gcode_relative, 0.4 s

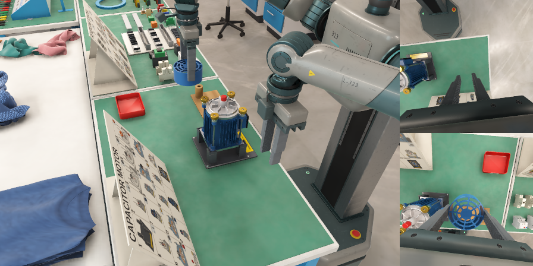R 599 -184 1044, 0 0 -100, -8 -100 0, 99. L 539 292 1069, 1 0 -100, -3 100 0, 34. Base. Camera 878 768 1621, -24 -71 -66, -95 32 0

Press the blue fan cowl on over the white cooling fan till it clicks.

T1 G91 G1 X-32.3 Y104.4 Z34.6 A-0.2 B-0.3 C3.4 S88.6
T2 G91 G1 X0.1 Y0.3 Z-0.1
